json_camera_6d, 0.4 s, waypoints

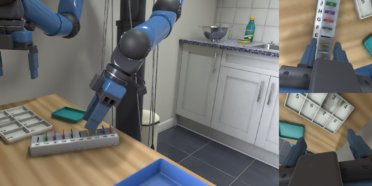R -363 -58 699, -5 94 33, -100 -5 -1, 94. L -126 71 605, -52 85 13, -32 -33 89, 40. Camera 332, 5 -94 -32
{"right": {"position": [-0.363, -0.058, 0.699], "rotation": [-0.004, 0.325, -0.946, -0.999, -0.049, -0.012], "gripper": 0.094}, "left": {"position": [-0.126, 0.071, 0.605], "rotation": [-0.794, -0.420, -0.439, -0.319, -0.327, 0.890], "gripper": 0.040}}

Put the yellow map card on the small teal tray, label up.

{"right": {"position": [-0.363, -0.058, 0.699], "rotation": [-0.004, 0.325, -0.946, -0.999, -0.048, -0.012], "gripper": 0.094}, "left": {"position": [-0.130, 0.086, 0.609], "rotation": [-0.794, -0.420, -0.439, -0.320, -0.325, 0.890], "gripper": 0.040}}
